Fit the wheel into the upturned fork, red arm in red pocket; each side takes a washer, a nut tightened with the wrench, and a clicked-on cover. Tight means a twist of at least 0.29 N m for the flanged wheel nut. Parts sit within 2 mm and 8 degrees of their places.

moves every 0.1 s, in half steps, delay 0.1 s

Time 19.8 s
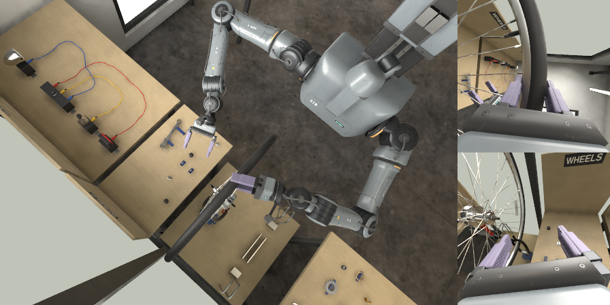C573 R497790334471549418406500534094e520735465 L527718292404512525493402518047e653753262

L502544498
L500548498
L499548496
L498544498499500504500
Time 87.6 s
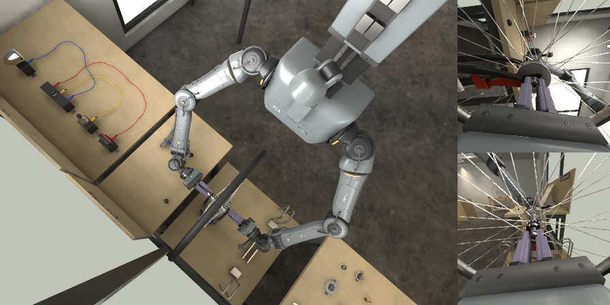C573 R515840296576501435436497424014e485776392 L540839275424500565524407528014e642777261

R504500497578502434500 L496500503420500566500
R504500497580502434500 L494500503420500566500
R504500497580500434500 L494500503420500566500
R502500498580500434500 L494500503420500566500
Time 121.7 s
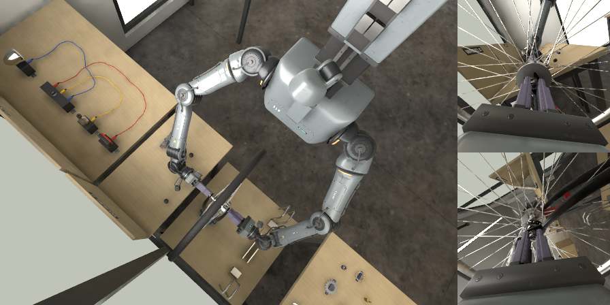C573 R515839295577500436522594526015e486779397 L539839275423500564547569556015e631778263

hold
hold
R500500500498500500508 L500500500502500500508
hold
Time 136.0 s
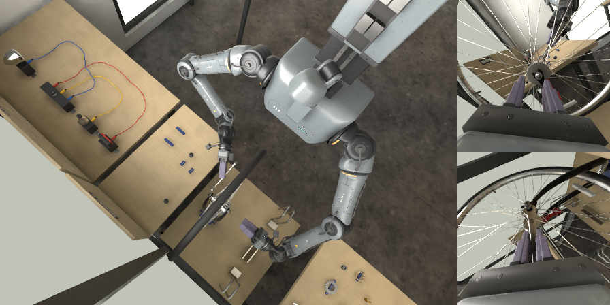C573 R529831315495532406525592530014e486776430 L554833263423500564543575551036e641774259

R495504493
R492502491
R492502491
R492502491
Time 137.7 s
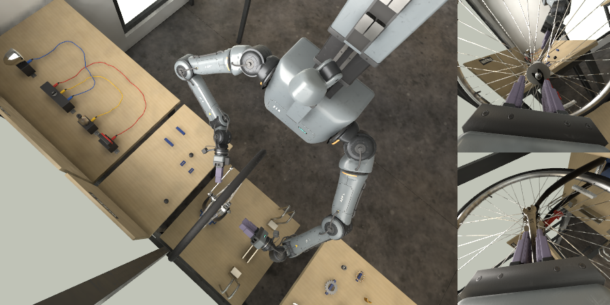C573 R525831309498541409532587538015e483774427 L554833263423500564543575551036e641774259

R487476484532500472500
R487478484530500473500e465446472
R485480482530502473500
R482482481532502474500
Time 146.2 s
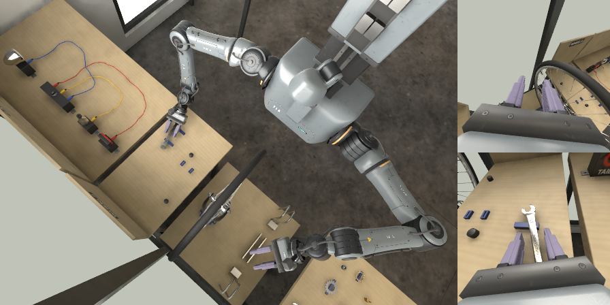C573 R459860377463557427410500545041e479749449 L548741229421557479475501597036e678708252

R504464510
R509440505
R514424485500498500500
R519416458500494500500
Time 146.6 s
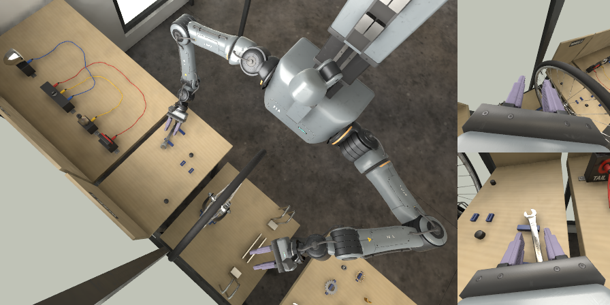C573 R460852378463557427411500545041e480742454 L548741229421557479475500597036e678708252

R525414435500492500500
R527414420500492500500
R528414416500494500500
R527416420500494500500
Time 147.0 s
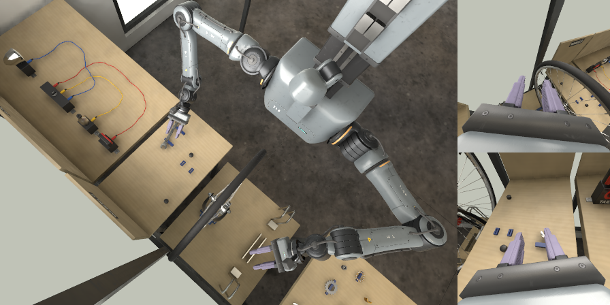C573 R465834365467557425409499540041e484732461 L548741229421557479475500597036e678708252

R524424427500492498500
R520438440500494498500
R515452455500496500500
R509470472
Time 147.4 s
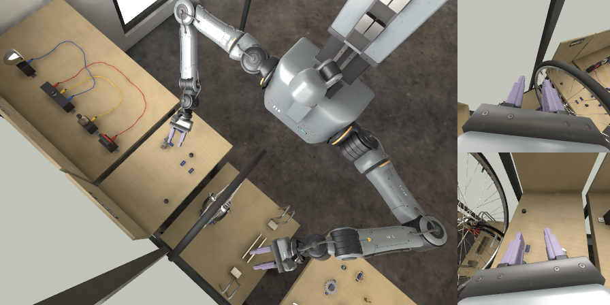C573 R471817350470558424407500536041e484729462 L548741229421557479475501597036e678708252

R504488487
hold
hold
hold
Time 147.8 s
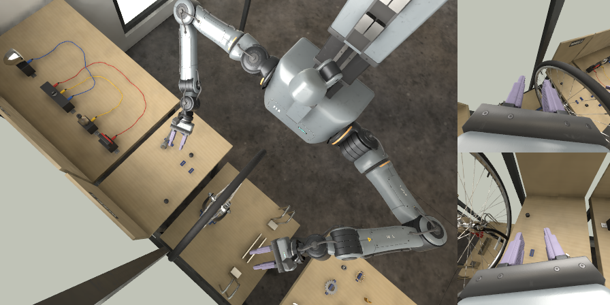C573 R472813346471558424407500536041e484729461 L548741229421557479475501597036e678708252

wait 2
B500497500
B499492500
B498485500
B498479500
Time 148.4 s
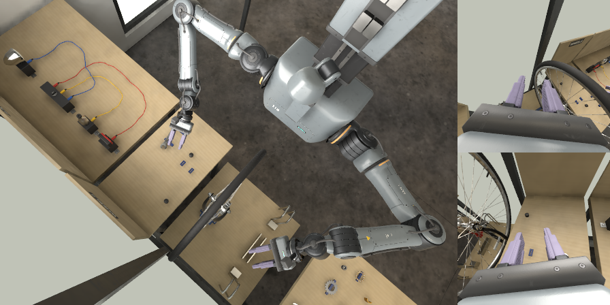C573 R470814347471558424407500536041e483729462 L547741231421557479475501597036e677708253

B497473500
B497468500
B496463500
B496457501
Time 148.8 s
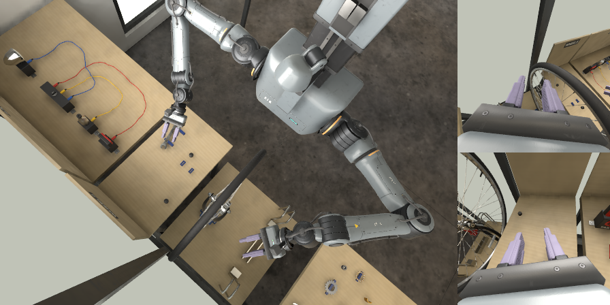C573 R462814356471558424407500536041e475729470 L538741240421557479475501597036e669708261

B495452501
B494448500
B494445500
B494441500
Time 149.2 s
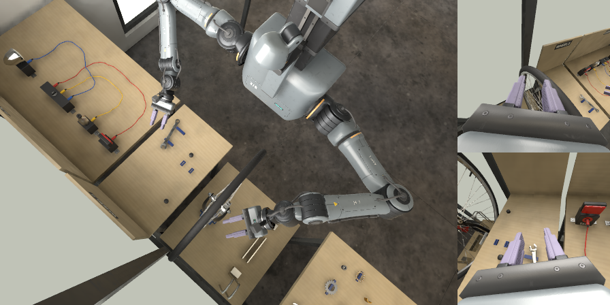C573 R447814372471558424406500535041e461729485 L523741256421557479475501597036e655708276

B494438500
B493435501
B493432501
B493430500
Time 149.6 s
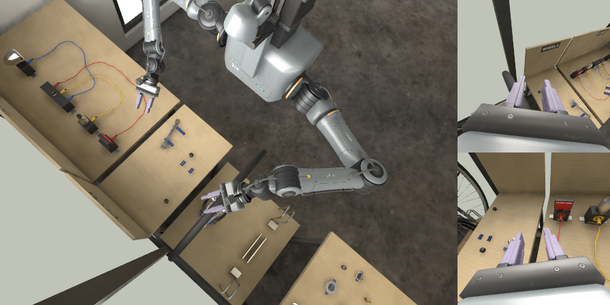C573 R428814392471558424406500535041e442729505 L504741276421557479475501597036e636708296

B493429500
B492428501
L500500500 B492428501
B492428500
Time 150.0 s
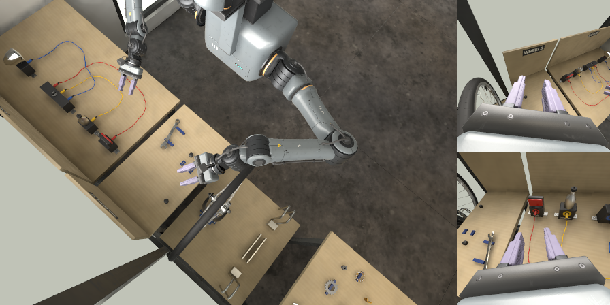C573 R406814415471558424406500535041e420729528 L483741299421557479475501597036e614708319

B493429500
B493430500
B493432500
R502500500 B493434501
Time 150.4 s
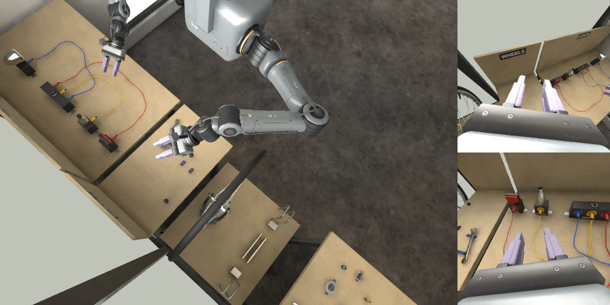C573 R383813438471558424406500535041e398729550 L460741322421557479475501597036e593708342

B493436501
B494439500
B494443500
B494447500
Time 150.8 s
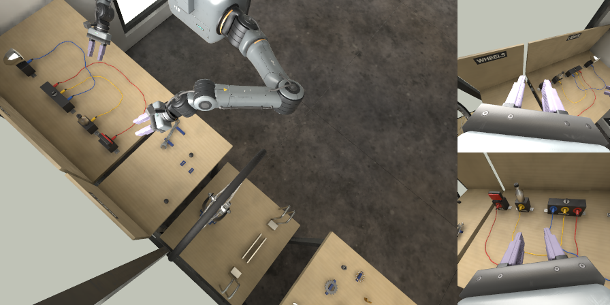C573 R364813458471558424406500535041e378729571 L441741342421557479474500597036e573708363

B495451500
B496455500
B496460501
B496466501
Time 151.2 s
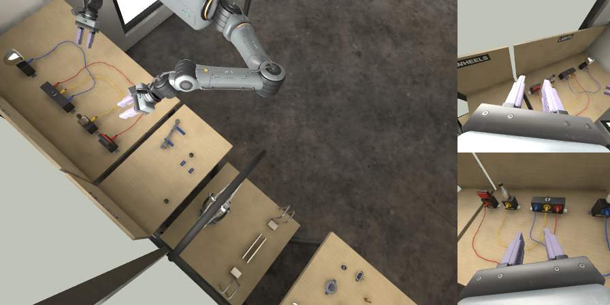C573 R349813473471558424406500535041e362729587 L427741357421557479474500597036e557708379

B497472500
B498477500
B498482500
B499488500
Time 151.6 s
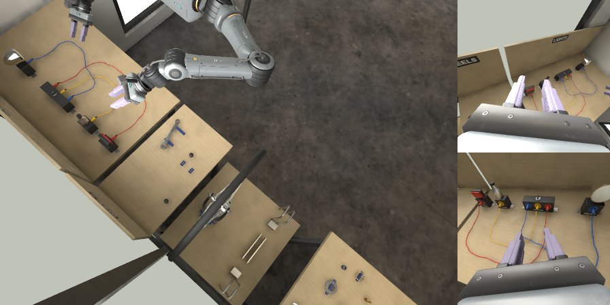C573 R341813482471558423406500535041e353729596 L419741366421557478474501597036e549708389

hold
hold
hold
hold
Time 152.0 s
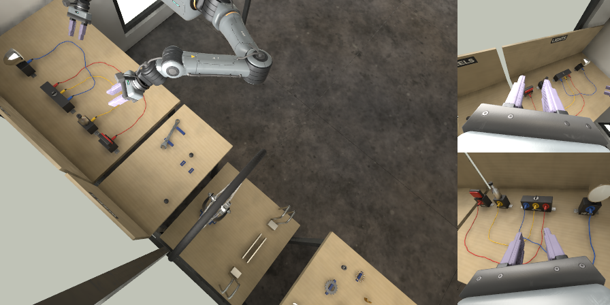C573 R340813483471558423406500535041e351729598 L417741367421557478474501597036e546708391

hold
hold
L505526493500494500500
L508554486500488500500
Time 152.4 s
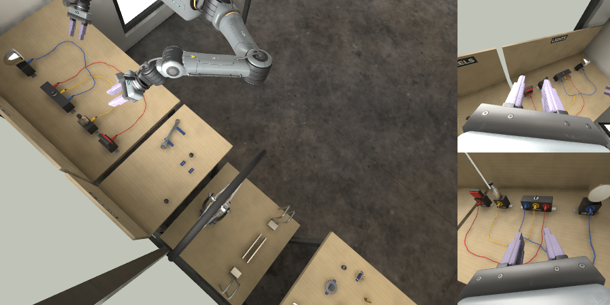C573 R340813483471558423406500535041e351729598 L417742367421557478474501596036e546708391

L513580480500484500500
L516598473500480500500
L517612471500478500500
L520614472500476500500e499534496
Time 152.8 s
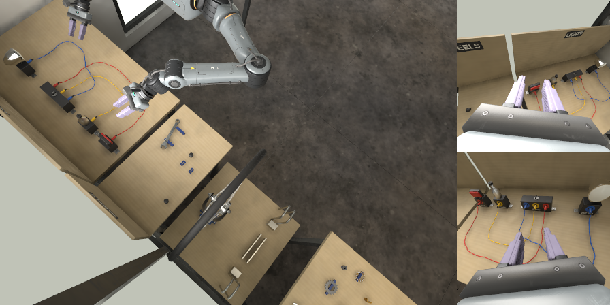C573 R340813483471558423406500535041e351729598 L420761362424557468461500592036e547714390

L522618474500476500500e493530493
L525616478500476500500e491530495
L532616486500474500500
L540614497500472500500
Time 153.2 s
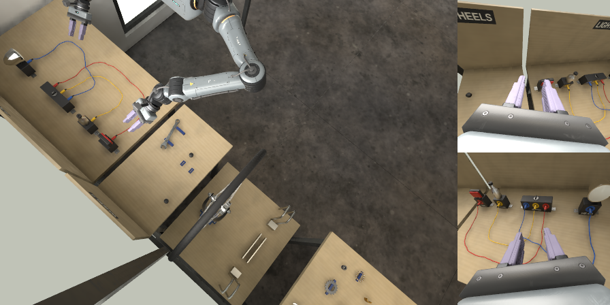C573 R340814483471558423406500535041e351729598 L425786357432557455445500583036e546721389

L547610514500472500500
L555604527500472502500
L564596540500474500500
L568586551500474500500
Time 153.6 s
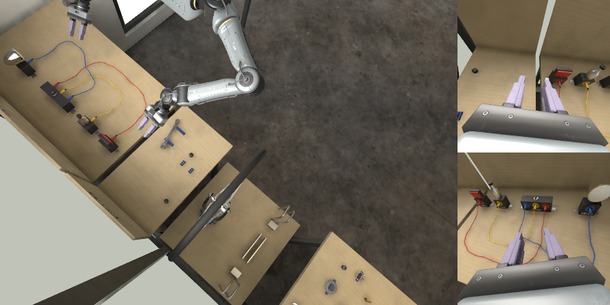C573 R340813483471558424406500535041e351729598 L436810360443557441428500570036e545731389

L567580558498474500500e497558509
L567578560498476500500e494574513
L569576559500476502500e487584516
L566570554500476502500e479592522
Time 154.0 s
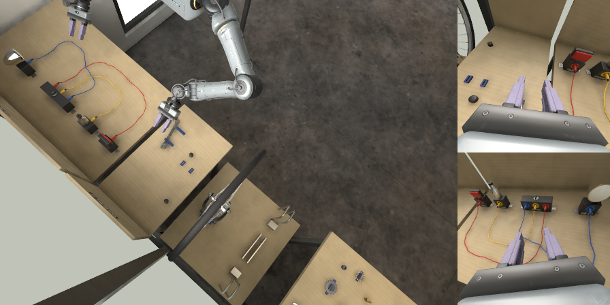C573 R340813483471558423406500535041e351729598 L452828373455558432417500555036e545744391

L550564542498480500500e473582519
L533558527498488500500e477566520
L514548510498494502500e489546518
L504538501e494528513
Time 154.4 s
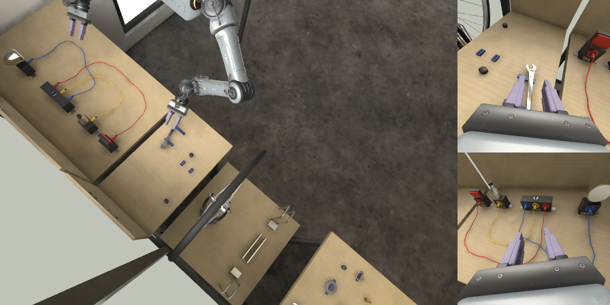C573 R340813483471558424406500535041e351729598 L462842382463558427411500545036e541761396

L498520498
L498506498
hold
hold
hold
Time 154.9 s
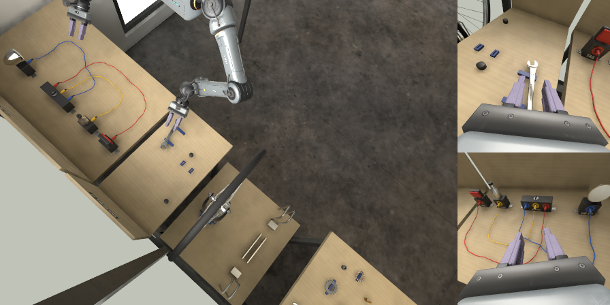C573 R340813483471558423406500535041e351729598 L462846382463557427410500545036e540764397

hold
hold
hold
L500498500
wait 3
L496522487500496498500
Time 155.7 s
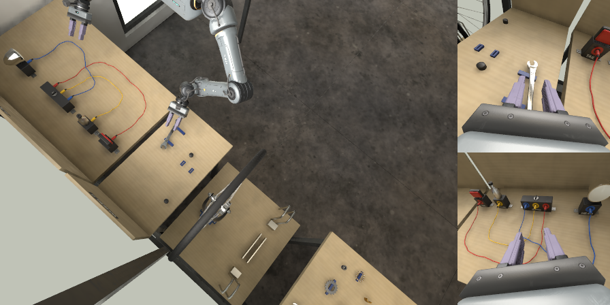C573 R340813483471558423406500535041e351729598 L462846382463557427411500545036e540764397

L489542473500492498500
L487550474500492500500
L491548481502494500500
L496542490
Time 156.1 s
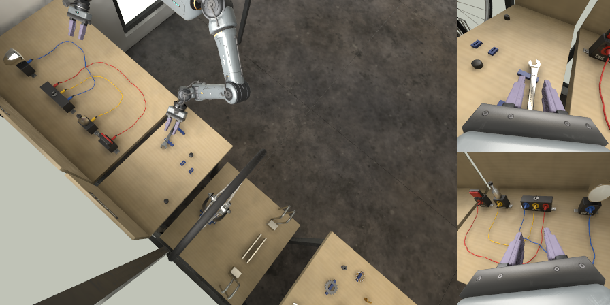C573 R340813483471558423406500535041e351729598 L460853377467557425409500541036e537768398

L500532498500498500500
L500516500
hold
hold
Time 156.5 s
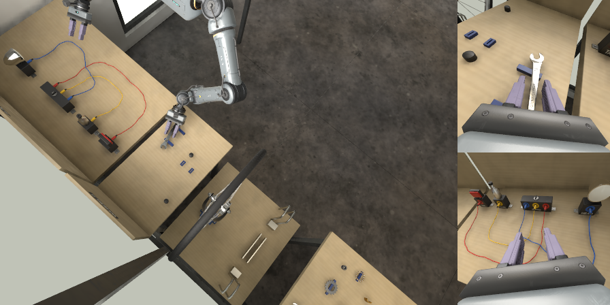C573 R340813483471558424406500535041e351729598 L459860376468557424408500539036e535771399

hold
hold
L500500500500500500464
hold
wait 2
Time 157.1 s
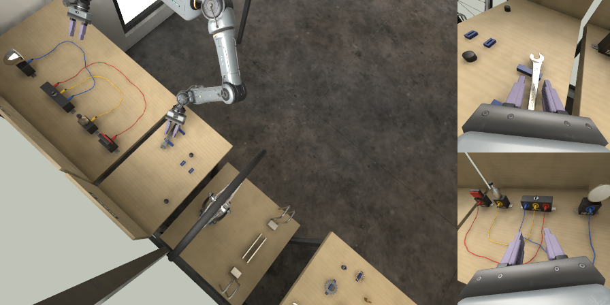C573 R340813483471558423406500535041e351729598 L459860376468557424408500539036e535771399

hold
hold
L500496500
L500476500
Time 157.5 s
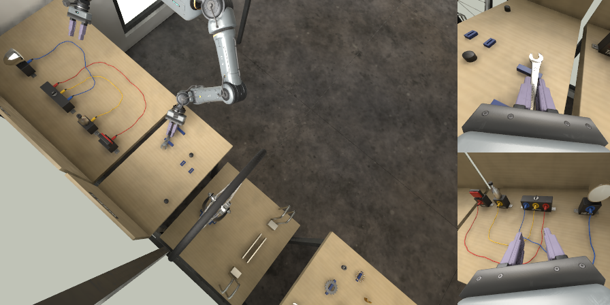C573 R340813483471558423406500535041e351729598 L459860376468557424408500539015e535771399

L495450497500502500500
L481430485500508500500
L462418470500516500500
L446410458500522500500
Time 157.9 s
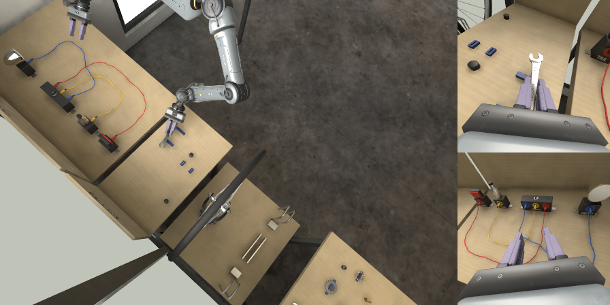C573 R340813483471558423406500535041e351729598 L458851375466558425409500541015e538766397

L437406454500526500500e533428480
L433404453500528502500
L435400452500528502500
L438398458500528500500
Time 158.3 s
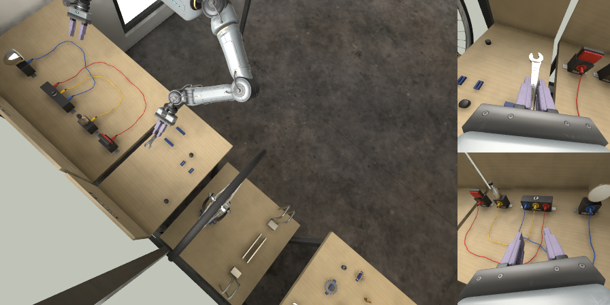C573 R340814483471558423406500535041e351729599 L444830365453557433418500557015e545751393

L441396465500530500500
L447392475502530500500
L455386483502528498500
L459382495500526498500
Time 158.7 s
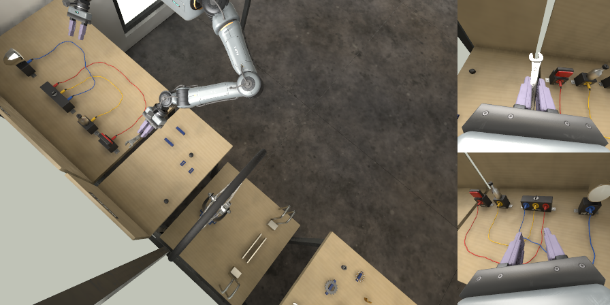C573 R340813483471558423406500535041e351729598 L431807358439557445433500574015e548741391

L466380506500526500500e503452493
L472380515500526500500
L477378518500526500500
L477378522500524500500
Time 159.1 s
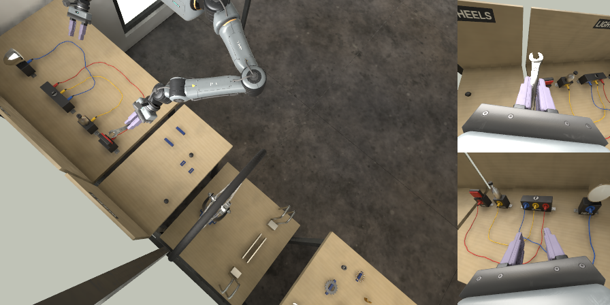C573 R340814483471558423406500535041e351729599 L424781359430557458449500586015e548731390

L480380524500524500500
L482388523500524500500
L483396521500520500500
L486418515500516500500
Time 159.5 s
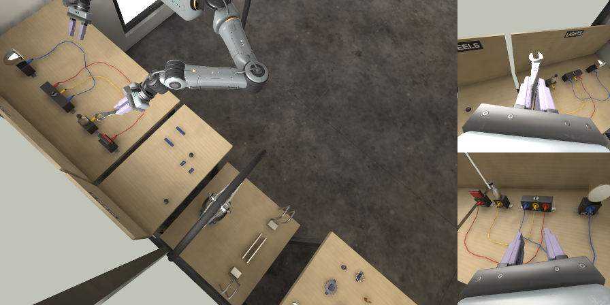C573 R340813483471558423406500535041e351729599 L420755364423558472466500594015e547723389

L490444510500512500500e487476496
L493470505
L498490502
hold
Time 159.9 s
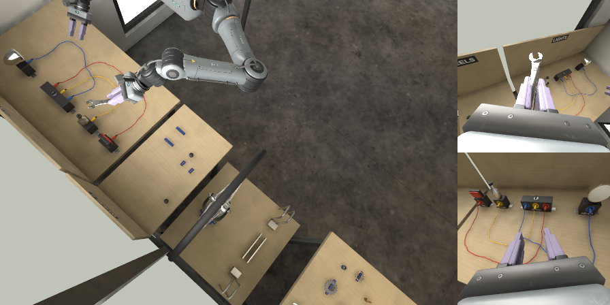C573 R340813483471558423406500535041e351729599 L417741366421558479474500597015e544718388

hold
hold
B500503500
B501509500
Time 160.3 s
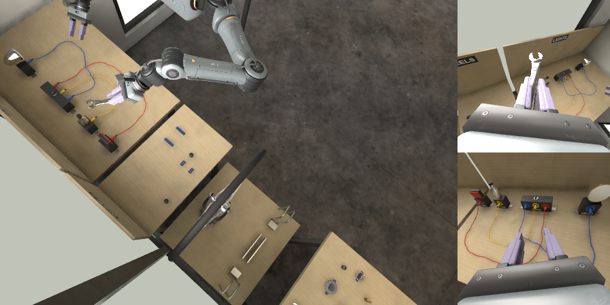C573 R340813483471558423406500535041e351729599 L417741366421558479474500597015e544719388

B502515500
B502521500
B503526500
B503532500
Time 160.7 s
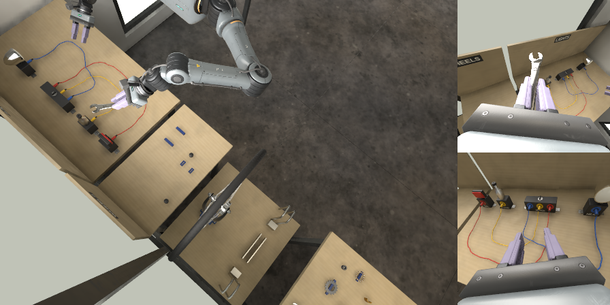C573 R345813478471558423406500535041e355729594 L422741361421558479474500596015e548719384

B504538500
B504542500
B505547500
B506551500
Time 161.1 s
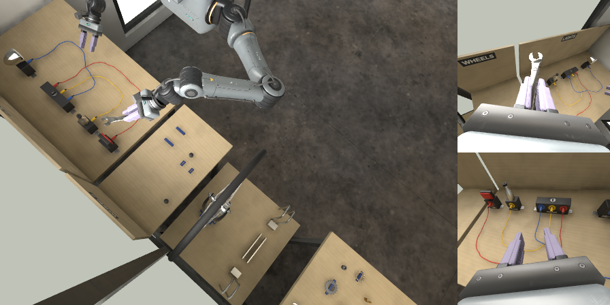C573 R357813465471558423406500535041e366729583 L434741349421558478474500596015e559719372

B506556500
B506559500
B506562500
B507565500
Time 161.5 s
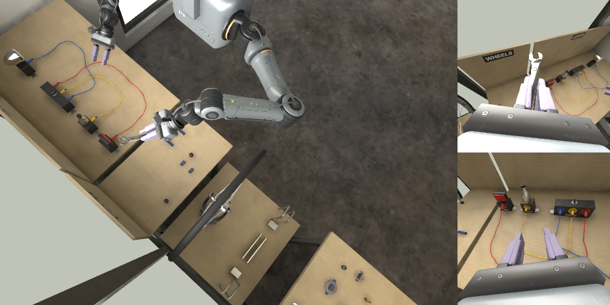C573 R375813447471558423406500535041e383729565 L452742330421558479474500596015e576719355

B507568499
B507570499
B508571500
B508572500
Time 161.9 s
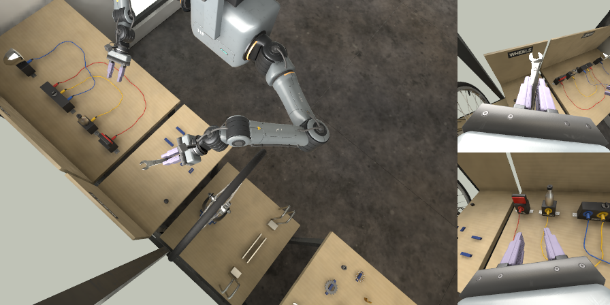C573 R396813426471558424406500535041e404729544 L473742309421558479474500597015e597719333

B508571500
B507572500
B507571500
B507571500
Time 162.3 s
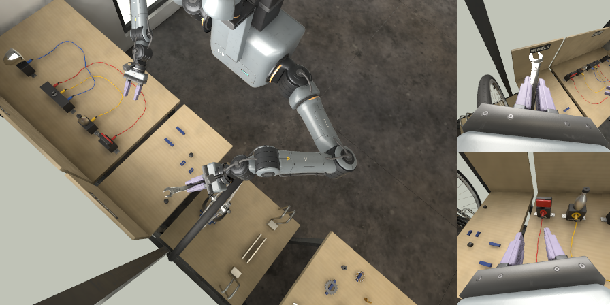C573 R418813402471558424406500535041e426729521 L495741285421558479474500597015e619719310

B507569500
B507567500
B507563500
B507561500
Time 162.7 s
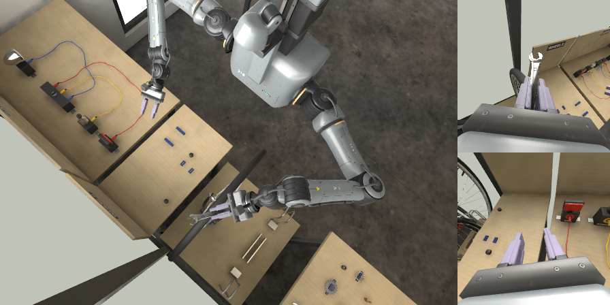C573 R439814380471558424406500535041e448729498 L516741263421558479474500597015e640719288

B506558500
B505554500
B505549500
B505544500
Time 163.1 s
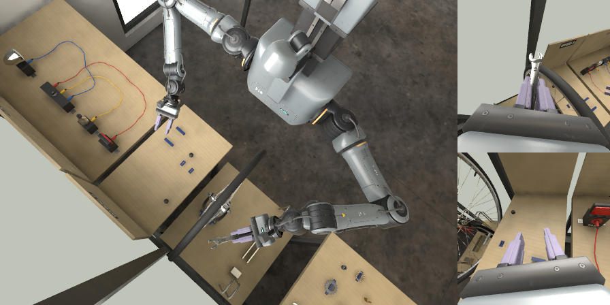C573 R457814362471558424406500535041e465729480 L534741245421558479474500597015e658719269

B504539500
B504535500
B503530500
B503524500
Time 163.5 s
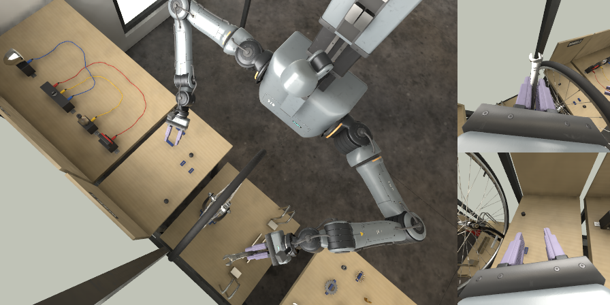C573 R468814350471558424406500535041e478729467 L545741233421558479474500597015e671719256

B502518500
B501512500
hold
hold
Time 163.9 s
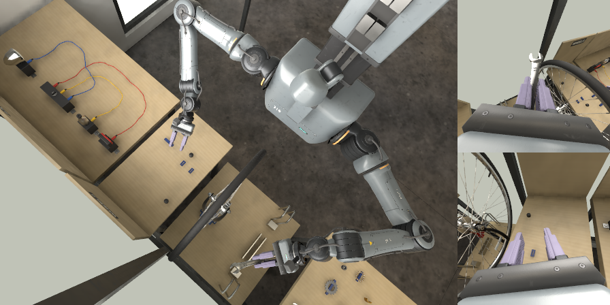C573 R473814345471558424406500535041e484729460 L550741228421558479474500597015e676719250

hold
hold
hold
hold
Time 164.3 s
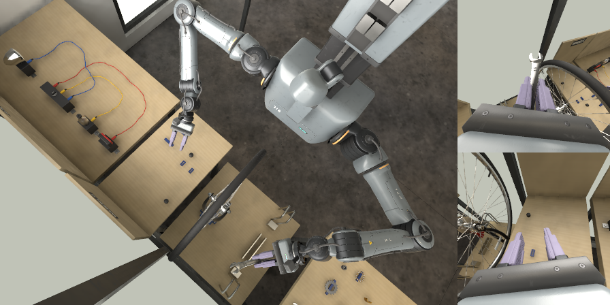C573 R473813345471558424406500535041e484729461 L550741228421558479474500597015e676719250

L500502500502498500500
L499514504510490496500
L498528511519482493500
L495542517529472491500
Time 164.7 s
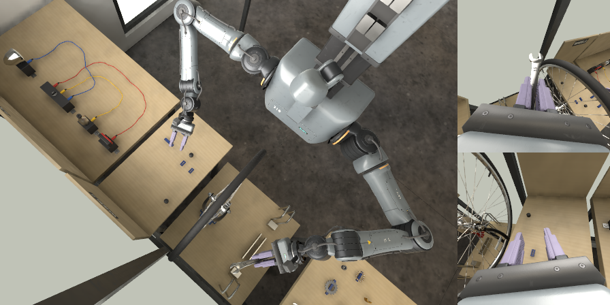C573 R473814345471558424406500535041e484729460 L550744229423560478469496595015e676718249

L495552519536464488500
L494558521540460487500
L494560523542458487500
L496560525544458486500
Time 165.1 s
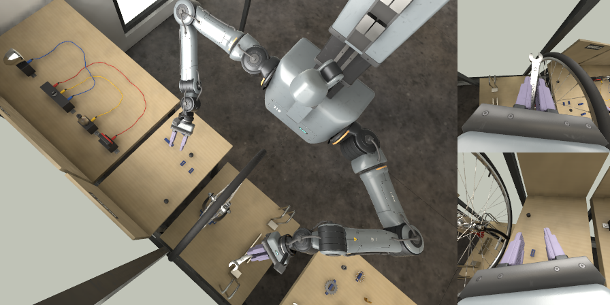C573 R473813345471558424406500535041e484729460 L549755233436573477444475579015e667718247

L496560525544456484500
L494560525542458485500
L495560527542458487500e453492496
L495560529544458486500e459490497
